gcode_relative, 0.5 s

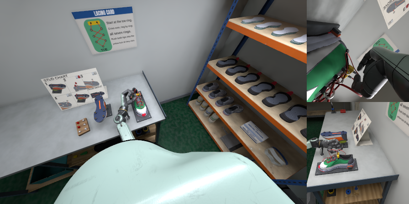R 674 -177 166, 22 -96 14, 97 24 10, 4, tips 22 39 129, 24 73 130, 8 52 89, -14 48 80. Base. Camera 94 -35 822, 51 -28 -81, -48 -88 0

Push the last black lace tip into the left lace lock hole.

G91 G1 X0.0 Y0.0 Z2.9 A0.0 B0.0 C0.0 S0.0
M100 (thumb) 0.1 6.9 0.0
M100 (index) 1.0 -7.7 0.1
